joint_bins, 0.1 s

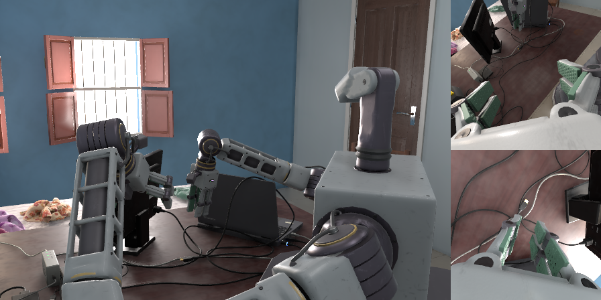R joints 42 63 -26 107 -113 105 147, 564 -423 192, 20 -6 -98, 85 -49 21, 29. L joints 65 44 -37 116 -78 83 -13, 495 56 374, 10 -73 -67, -98 -17 4, 112. Torso joints 249. Camera 19 887 668, 32 -93 -19, -95 -33 1

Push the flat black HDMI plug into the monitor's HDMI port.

124 125 128 122 130 125 137 66 128 128 128 128 128 128 128 255 128
